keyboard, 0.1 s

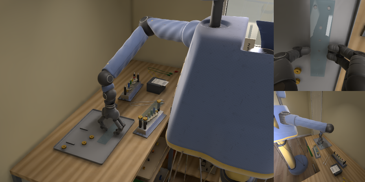R -149 1112 1425, 0 100 0, 91 0 -42, 47, tips 0 -36 160, 15 33 161, -15 33 160. Base. Camera 1127, 0 50 87, 100 -1 0

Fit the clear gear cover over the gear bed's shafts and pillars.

> r18 x14 thumb 0 1 0
